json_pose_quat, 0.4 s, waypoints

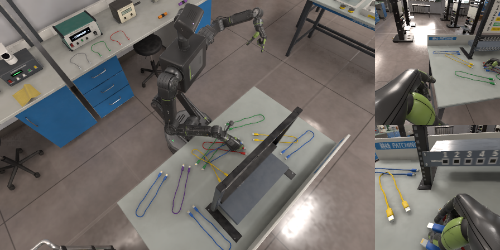R 535 -164 14, 28 57 -77, 89 -45 0, 9, tips 15 30 124, 15 64 125, 6 44 75, -10 40 66, -21 39 60. L 332 422 287, -11 -63 -77, -99 17 1, 72, tips 15 12 123, 16 -105 124, 6 -44 75, -10 -40 67, -21 -39 60. Base. Camera 603 -819 1322, -30 40 -87, 85 52 -6
{"right": {"position": [0.535, -0.164, 0.014], "rotation": [0.177, -0.802, -0.493, -0.286], "gripper": 0.009, "thumb": [0.015, 0.030, 0.124], "index": [0.015, 0.064, 0.125], "middle": [0.006, 0.044, 0.075], "ring": [-0.010, 0.040, 0.066], "little": [-0.021, 0.039, 0.060]}, "left": {"position": [0.332, 0.422, 0.287], "rotation": [0.263, 0.607, -0.718, 0.217], "gripper": 0.072, "thumb": [0.015, 0.012, 0.123], "index": [0.016, -0.105, 0.124], "middle": [0.006, -0.044, 0.075], "ring": [-0.010, -0.040, 0.067], "little": [-0.021, -0.039, 0.060]}, "base": [0.000, 0.000, 0.000]}

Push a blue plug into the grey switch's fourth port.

{"right": {"position": [0.530, -0.173, 0.013], "rotation": [0.177, -0.803, -0.494, -0.284], "gripper": 0.000, "thumb": [0.016, 0.044, 0.120], "index": [0.017, 0.050, 0.121], "middle": [0.006, 0.044, 0.072], "ring": [-0.010, 0.040, 0.063], "little": [-0.020, 0.039, 0.057]}, "left": {"rotation": [0.263, 0.607, -0.718, 0.216], "index": [0.016, -0.106, 0.124], "little": [-0.021, -0.038, 0.061]}}
